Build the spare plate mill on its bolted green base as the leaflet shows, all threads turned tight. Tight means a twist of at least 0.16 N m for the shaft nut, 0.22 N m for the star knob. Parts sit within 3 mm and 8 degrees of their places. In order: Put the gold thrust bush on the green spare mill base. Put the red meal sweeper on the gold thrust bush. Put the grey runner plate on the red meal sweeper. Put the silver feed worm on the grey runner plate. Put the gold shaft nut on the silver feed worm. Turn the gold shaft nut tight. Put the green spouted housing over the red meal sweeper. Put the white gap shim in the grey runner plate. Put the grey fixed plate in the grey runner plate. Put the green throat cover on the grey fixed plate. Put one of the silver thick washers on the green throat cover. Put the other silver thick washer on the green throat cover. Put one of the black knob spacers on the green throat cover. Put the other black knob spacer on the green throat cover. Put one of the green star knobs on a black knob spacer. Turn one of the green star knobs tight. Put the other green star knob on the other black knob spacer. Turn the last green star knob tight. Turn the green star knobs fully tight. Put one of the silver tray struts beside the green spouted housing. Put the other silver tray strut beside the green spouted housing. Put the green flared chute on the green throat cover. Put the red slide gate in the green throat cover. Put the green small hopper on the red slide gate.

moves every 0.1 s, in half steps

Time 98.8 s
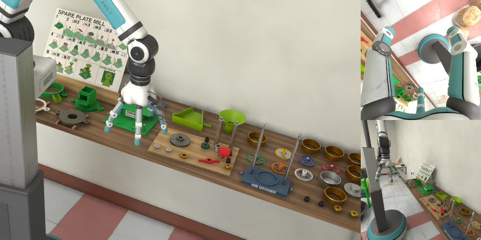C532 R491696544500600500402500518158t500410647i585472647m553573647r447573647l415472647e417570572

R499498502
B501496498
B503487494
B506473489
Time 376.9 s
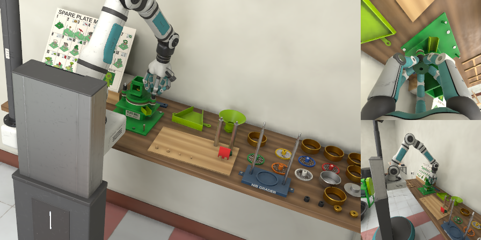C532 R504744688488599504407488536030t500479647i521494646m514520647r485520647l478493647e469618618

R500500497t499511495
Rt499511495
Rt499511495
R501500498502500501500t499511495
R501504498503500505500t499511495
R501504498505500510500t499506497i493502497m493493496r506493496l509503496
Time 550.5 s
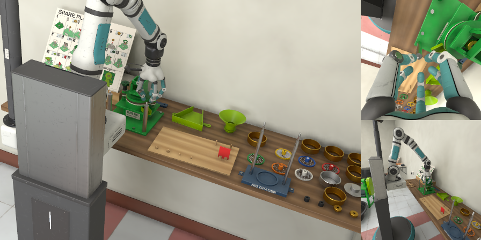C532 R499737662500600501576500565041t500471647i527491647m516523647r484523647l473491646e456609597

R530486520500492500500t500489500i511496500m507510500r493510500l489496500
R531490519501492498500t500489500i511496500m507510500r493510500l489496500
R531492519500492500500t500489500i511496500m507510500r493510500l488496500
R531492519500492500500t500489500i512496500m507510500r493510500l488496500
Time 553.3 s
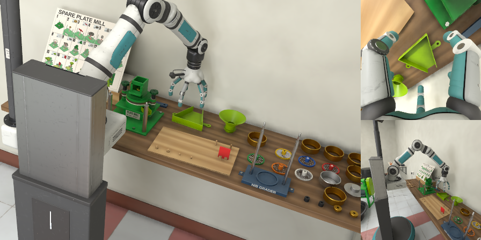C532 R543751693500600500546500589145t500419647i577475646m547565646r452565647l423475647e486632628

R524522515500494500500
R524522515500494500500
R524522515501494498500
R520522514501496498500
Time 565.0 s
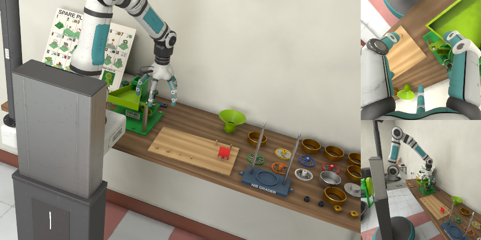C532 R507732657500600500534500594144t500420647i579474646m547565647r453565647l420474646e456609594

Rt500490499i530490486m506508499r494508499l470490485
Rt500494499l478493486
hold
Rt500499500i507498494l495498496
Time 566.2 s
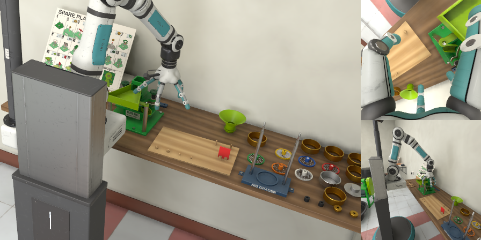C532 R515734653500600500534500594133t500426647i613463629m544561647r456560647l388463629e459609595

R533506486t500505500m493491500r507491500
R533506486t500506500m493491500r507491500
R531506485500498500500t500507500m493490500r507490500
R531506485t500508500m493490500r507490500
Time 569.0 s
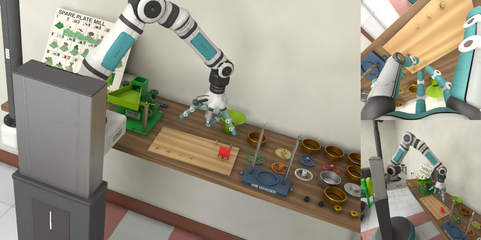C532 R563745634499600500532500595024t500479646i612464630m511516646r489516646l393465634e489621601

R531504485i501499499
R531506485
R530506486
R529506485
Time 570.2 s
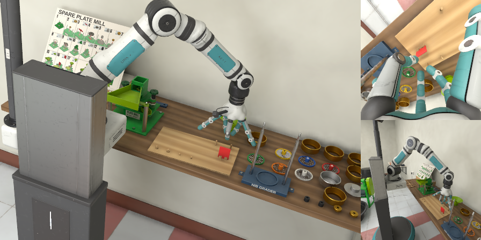C532 R581751626500600500530500595027t500478647i613463629m513517647r487517647l393466635e502630600

hold
R498500499
hold
hold
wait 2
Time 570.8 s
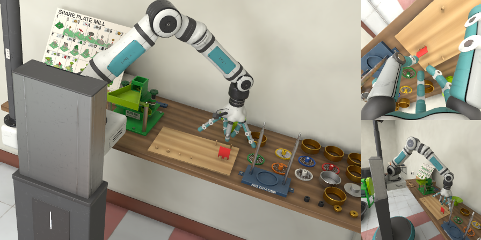C532 R582752626500600500531500595027t500478647i613463629m513517647r487517647l393466635e503630600

R494498500
hold
hold
hold
R497520500
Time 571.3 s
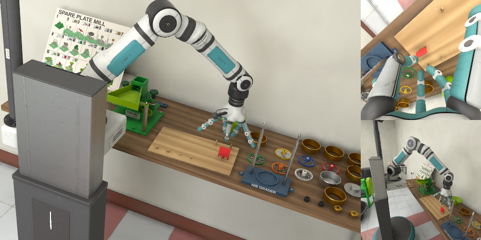C532 R581752627500600500531500595027t500478647i613463629m513517647r487517647l393466635e502630600

R497542500
R497556500
R498558499501498498500
R498546499
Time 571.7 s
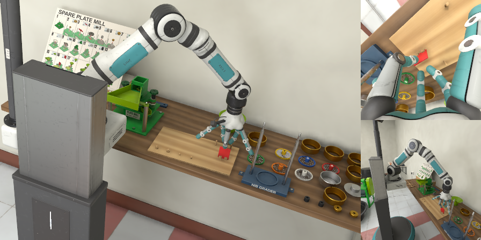C532 R581763627500600500530500595027t500478647i613463629m513517647r487517647l393466635e507635602

R497530497
R497514497
hold
hold
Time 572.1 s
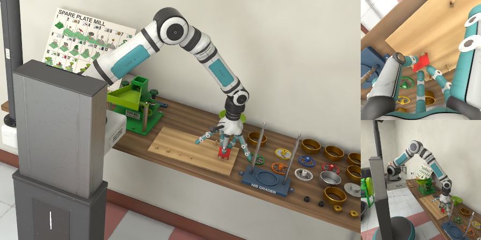C532 R581768627500600500530500595027t500478647i613463629m513517647r487517647l393466635e509637603

Rt500502500m499498500r501498500l494498494
Rt500506500m497496500r503496500
Rr504495500
Rt500506500m496496500r504495500
Rt500506500m496495500r504495500
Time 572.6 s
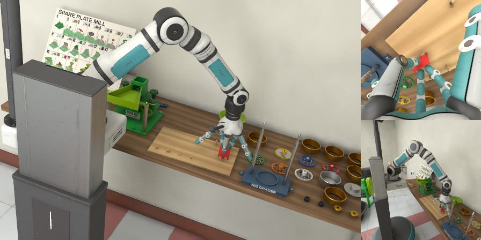C532 R581768627500600500530500595017t500484647i613463629m510514647r491513647l392465633e509637603

Rt500506500r504495500
Rt500506499m497495499r504495499
Rt500506499m496495499r504494499
Rt500505500m496495500r505494502
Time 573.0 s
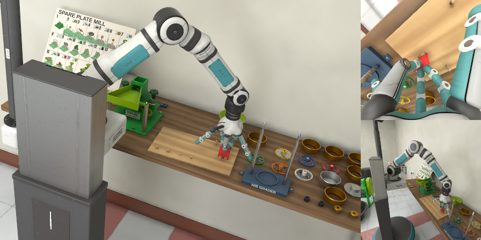C532 R581767627500600500530500595005t500490647i613463629m507509647r494508648l392465633e509637603

Rt500500499m495495501r503497501
Rt500504497i499501501m496496496r505494494l496499496
Rt500509493i495502505m494492492r507491489l499499499
Rt500515491i494502505m492491490r509489487l502501502
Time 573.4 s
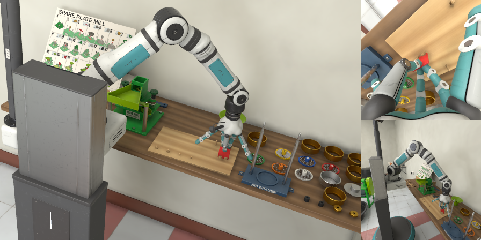C532 R581768627500600500530500595002t500490647i612464630m506507647r494506649l392465634e509637603

Rt500514492i494502505r508490490l505501504
Ri494502505l505502504
Rt500511494i494502505m492490493l505502504
Ri494502504m492489492l504501503
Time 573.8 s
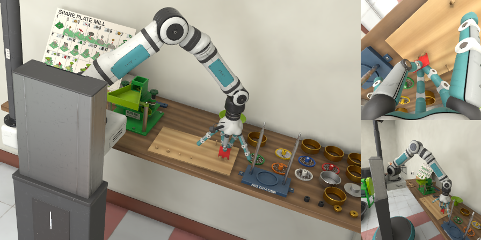C532 R581768627500600500530500595002t500493646i604466636m506507646r494507648l397467638e509637602

R498494499t500511493i494502504l503501502
R498480499i495502503
R496464499i493502504r508490492
R481456507l502501501
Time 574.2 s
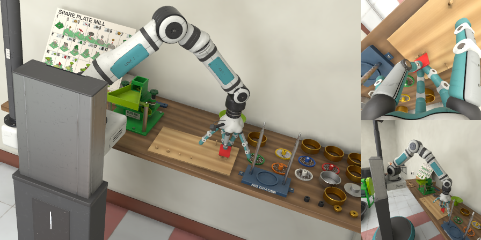C532 R581764627500600500530499595002t500493646i597469641m506507647r494507648l400468640e507635602

R462458520502502501500i494502503l503501502
R439458534
R420458544502500501500i496501502m491489491r508490493l504501502
R412458551502500501500l502500501
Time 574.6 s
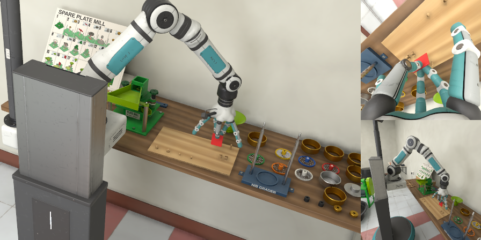C532 R570755633500600501531499595002t500493646i591470644m506508647r494508648l403469642e497627603

R412460551502502504500
R413460549t500511493m491488491l502501501
R413458549503500503500
R413458549503500503500
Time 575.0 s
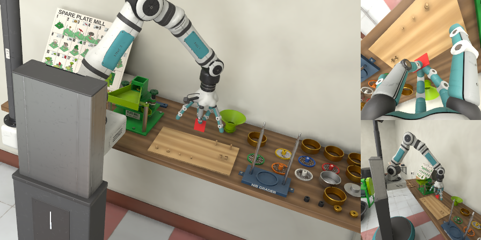C532 R551747645499600502531498595002t500493646i590471645m506508646r494508648l406470643e484619604

R413458549503502503500r508491494l502501501
R413460549
R414460548503500503500
R414460548l502500501
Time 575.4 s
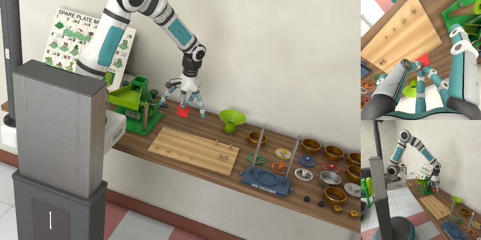C532 R533739656498600504532497595002t500493646i590471645m506508646r494508648l408470644e472614603

R414458548502502504500
R413458549502502504500
R413460549503502503500
R416460549503500503500t500512493m490488490r507492494
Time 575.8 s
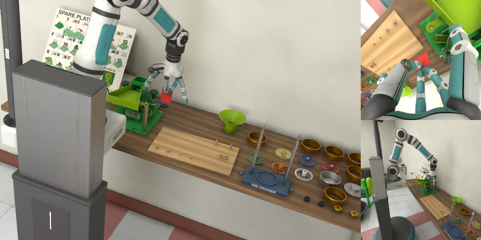C532 R514730667497600505533496594002t500493646i590471645m506508646r494508648l409470645e461610600

R416460549503500503500
R416460549502502504500
R414460548
R417468547503500503500
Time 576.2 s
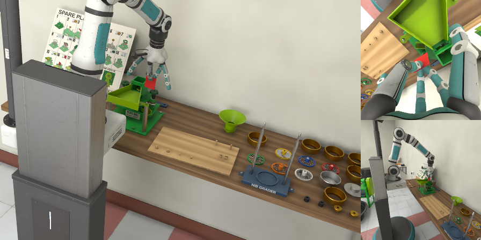C532 R496722678495600506534496594002t500493646i590471645m506508646r494508648l409470645e455609597

R421478546505500504500
R444498531
R470514516m490487489
R490516505
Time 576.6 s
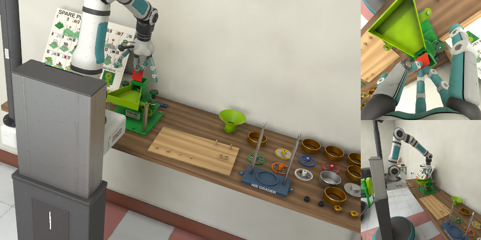C532 R483721685494600507534495594002t500493646i590471645m505508646r494508648l409470645e453609598

hold
hold
hold
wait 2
R503498497
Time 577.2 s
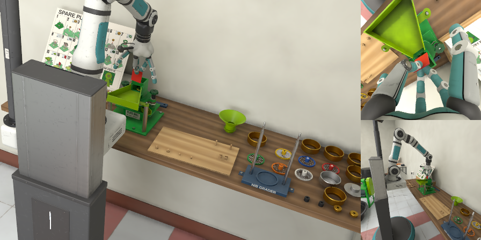C532 R483722686494600508534495594002t500493646i590471645m505508646r494508648l409470645e453609599

R504498495
Rt499512492m489487489
hold
hold
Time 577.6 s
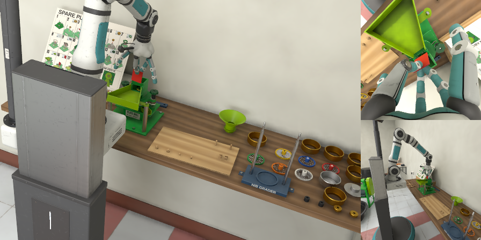C532 R484722685494600508534495594002t500493645i590471645m505508646r494508648l409470645e453609599

R504508501501502498500
R505516504503504497500
R505516504503502497500
R505510504
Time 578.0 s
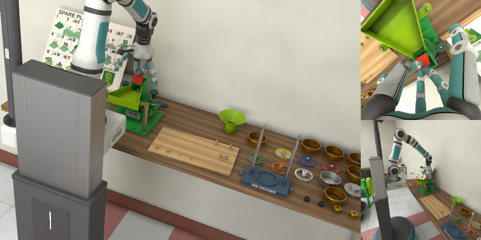C532 R484725686496599509535493593002t500493645i590471645m505508646r494508648l409470645e454610600

R503508503
R503508500
R503506497
R504504495
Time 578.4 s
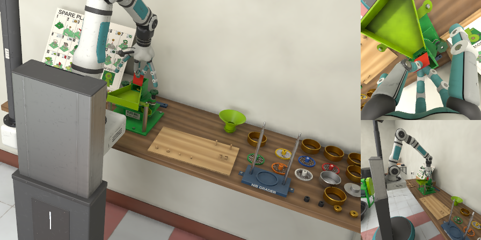C532 R485727687496599509535493593002t500493645i590471645m505508646r494508648l409470645e454610602

R503504497498500499500t499512492m489486488
R501506498497500497500t499512492
R500504500497500497500t499512492
Rt499512492
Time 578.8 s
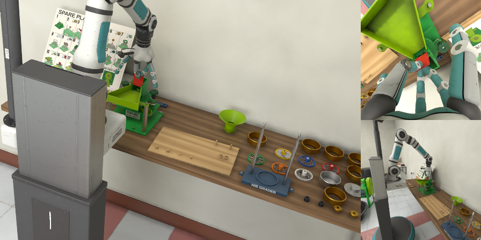C532 R485728687497600507535494593001t500493645i590471645m505508646r494508648l409470645e455610603

Rt499512492
Rt499512492
Rt498512492
R498504499497500497500t498512492
R496510502492502493500t499511494m491488491r509488491
R496516502492500493500t499511493m490487490r510489491
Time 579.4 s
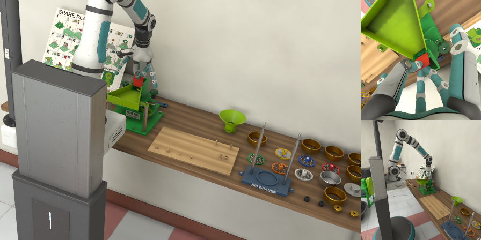C532 R485729687499600505536496593001t500493645i590471645m505508646r494508648l409470645e455611605

R497518500495500496500
R497518497497500497500
R497514497497500497500t499509495m492490493r507492494
R500508497t500503498m497497497r502497498
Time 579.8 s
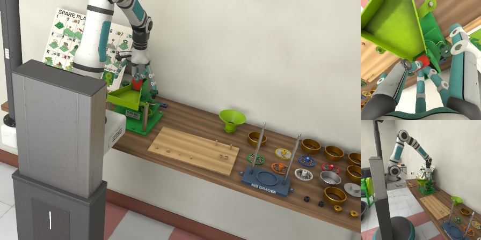C532 R484733688502600501536498593002t500493646i590471645m506508646r494508648l409470645e455612608

Rt500499500m500500499r499500500
Rm500501500r499501500
Rm500501500r499501500
Rt500500499m500501500r499502500
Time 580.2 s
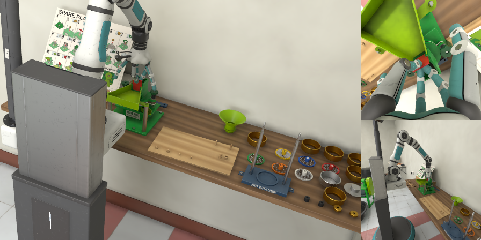C532 R484733688502600501535498593005t500490646i590471645m507509647r493508648l409470645e455612608

Rt500498499m501502499r498503500
Rt500493500i508498496m503505500r495508500l493498496
Rt500492500i513496492m502504500l487496492
Rt500495501i513496492r496507500l487496492
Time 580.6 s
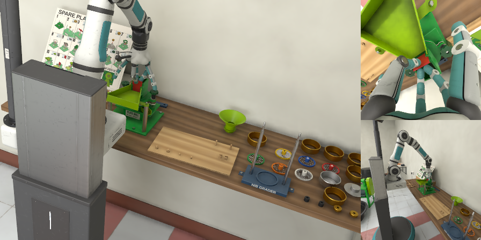C532 R484734688502600501535498593015t500485646i596469642m509512646r490513647l404469642e455612608

Rt500499501i513496491r499502500l488496491
Ri511496492r501499500l490497492
Ri509497493l492497493
Rr501498500
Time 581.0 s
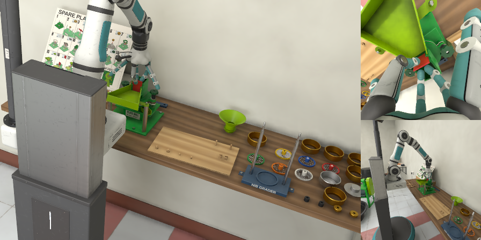C532 R484734688502600501535498593018t500483647i610464632m510513646r489515647l390464632e455612608

Ri503499497l497499497
R503494497
R513476498
R530460496
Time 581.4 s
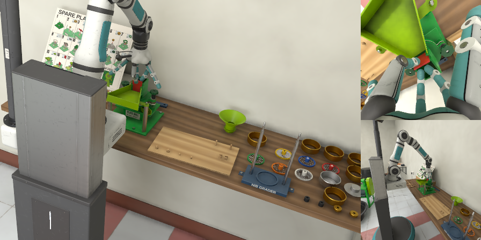C532 R485732688502600501535498594017t500484647i611464631m510513646r490514647l388463629e455612607

R562466495
R592482494
R612492496
R610496494
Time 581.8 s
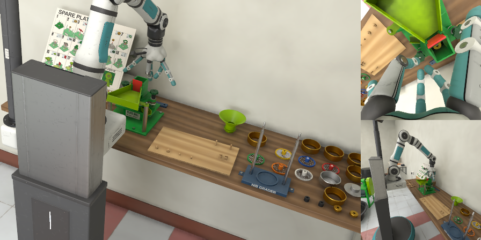C532 R502727687502600501535498594017t500484647i611464631m510513646r490514647l387463629e460613608

R589496495500500500500
R564496497
R534496497
R510498498
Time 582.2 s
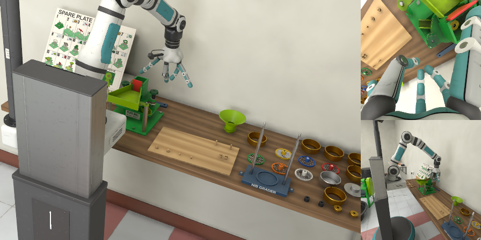C532 R517727686501600501535499594017t500484647i611464631m510513646r490514647l387463629e466615611

hold
hold
hold
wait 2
R498498499
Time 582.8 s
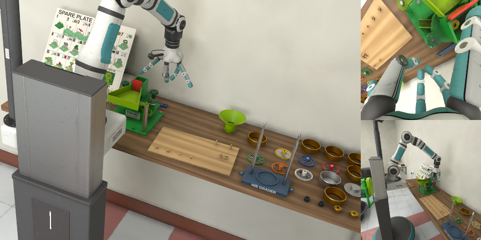C532 R516727686501600501535499594017t500484647i611464631m510513646r490514647l387463629e466615611

hold
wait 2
Rt500496501i501500499m502503502r498503501l501501501
Rt500479506i495502504m513517506r488517505l507503506
Rt500453506i485505510m528539506r472538506l517506512
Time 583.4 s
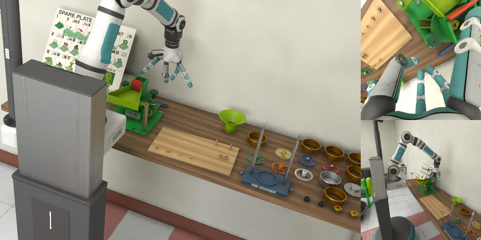C532 R516727686502600501535498594027t500478649i609465633m513517649r487517648l389464631e466615611

Rt500439500i479507513m537551500r463551500l523507515
Rt500447494i482506509m532545494r468544494l521506512
Rr480527493l513504507
Rt500488496m509512495
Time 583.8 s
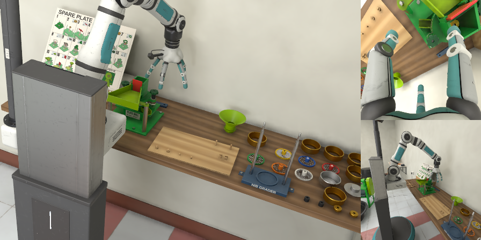C532 R516727686502600501535498594154t500413648i585473648m550569648r450568648l412471645e466615611

hold
hold
R524508497t500504500i499500500m499499500r501500499l502501500
R551516496t500506500i495501500m497496500r503497500l505502500
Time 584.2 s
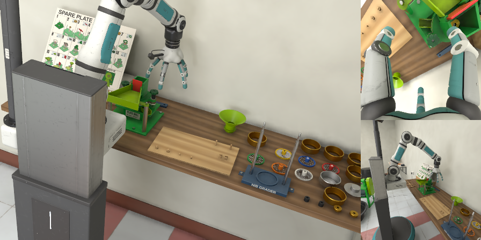C532 R518727686502600501535498594158t500411647i585473647m552572647r447572647l415472647e467615612

R579526497r505494500l505502500
R596532496t500503500i496501500m497496500r503496500l505501500
R605536495t500502500i496502500m497496500r502497500l505501500
R605534495500500500500t500502500i496502500r501498500l504501500
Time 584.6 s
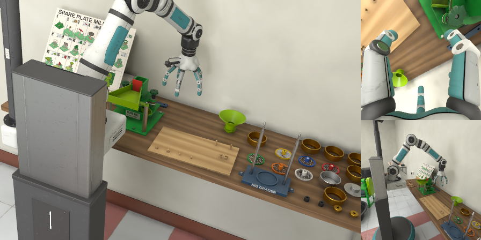C532 R537734686501600501535499594149t500417647i579474647m548566647r452567647l422474647e478622618

R603534494t500502500i497501500
R603534494t500499500m499498500r501498500l502501500
R603534496t500505501i491503502m494492502r505493502l509503502
R603534496t500501500i500500499m500501500r500500499l499500500
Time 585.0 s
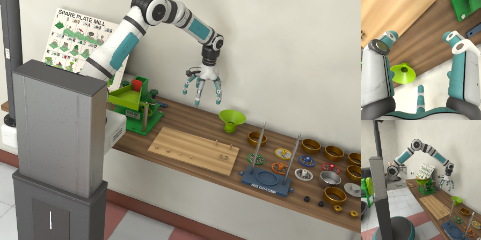C532 R559742685500600501535499594142t500419647i575476647m546563647r454564647l426476647e492632623

R603534496t500504501i494502501m497496501r503496501l505502501
R603534494500500500500t500499499i504499499m503504499r498503499l496499499
R602534495l497499499
R598534497r498503499
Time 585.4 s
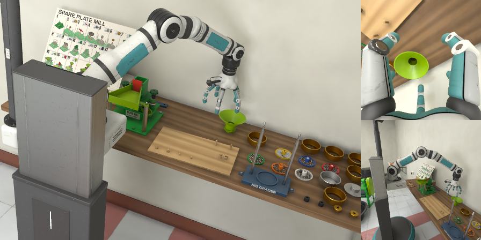C532 R582749684500600500535500594141t500421647i574476647m546563647r454563647l426476647e506649627

R575536496
R546536495
R520520499
hold
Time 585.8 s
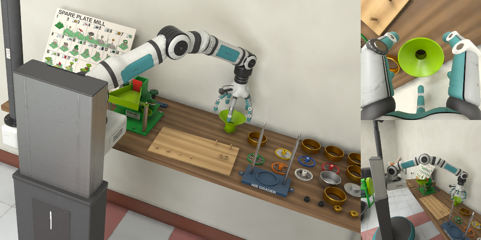C532 R594757683500600500535500594143t500420647i575476647m547564647r453565647l425475647e514662628

hold
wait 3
R497498500
R497496500
hold
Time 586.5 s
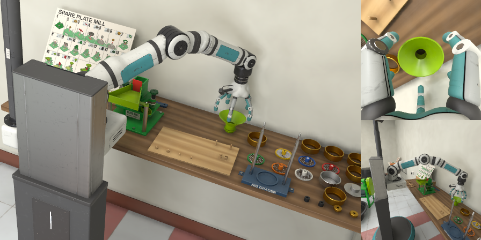C532 R593756684500600500535500594143t500420647i575476647m547564647r453565647l425475647e513661628

hold
hold
R497516497
R497534495498502499500
